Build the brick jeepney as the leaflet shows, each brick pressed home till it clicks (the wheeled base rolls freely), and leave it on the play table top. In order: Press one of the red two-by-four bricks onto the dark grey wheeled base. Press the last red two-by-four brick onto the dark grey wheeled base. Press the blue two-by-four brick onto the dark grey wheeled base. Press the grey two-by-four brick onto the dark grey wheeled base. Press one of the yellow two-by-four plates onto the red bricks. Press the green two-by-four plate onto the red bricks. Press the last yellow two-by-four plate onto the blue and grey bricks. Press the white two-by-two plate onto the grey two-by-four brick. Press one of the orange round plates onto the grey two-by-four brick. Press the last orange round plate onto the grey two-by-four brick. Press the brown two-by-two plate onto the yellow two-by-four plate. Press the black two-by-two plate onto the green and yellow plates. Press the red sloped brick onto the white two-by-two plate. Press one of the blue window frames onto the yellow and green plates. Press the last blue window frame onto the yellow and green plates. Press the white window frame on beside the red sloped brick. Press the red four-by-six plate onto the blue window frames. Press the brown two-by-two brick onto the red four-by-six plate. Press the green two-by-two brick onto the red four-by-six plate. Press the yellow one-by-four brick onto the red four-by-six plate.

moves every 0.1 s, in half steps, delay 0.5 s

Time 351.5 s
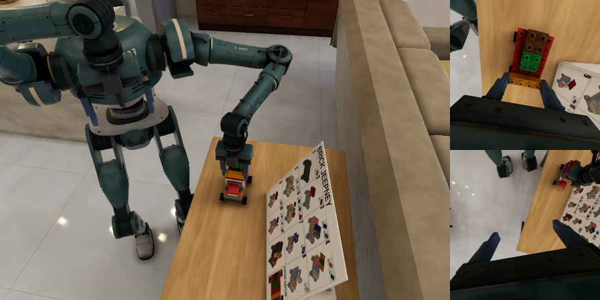C545 R440607387501600500595499533110e367566401 L498703426500600499597500475062e536634490

L500504503
L500502500
hold
hold
hold
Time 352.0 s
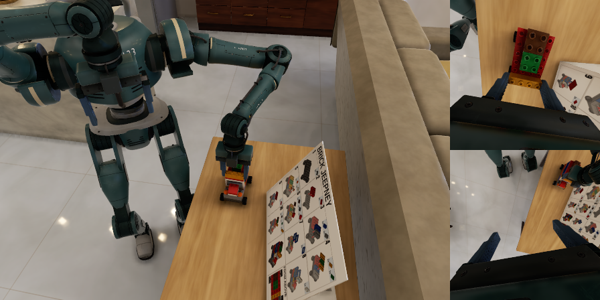C545 R439607387501600500595499533110e367566401 L498704426499600499597500475062e536634490

L501500501501500501510
L501500501501500501508
L500502500
hold
hold
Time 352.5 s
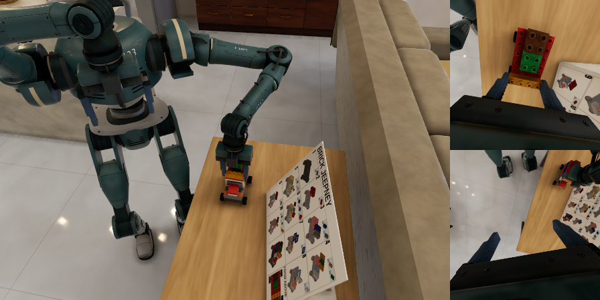C545 R440607387501600500595499533110e367566401 L498704426499600499597500475062e536635490

hold
L500482500
L500464500500500500539
L503450506
L507440516
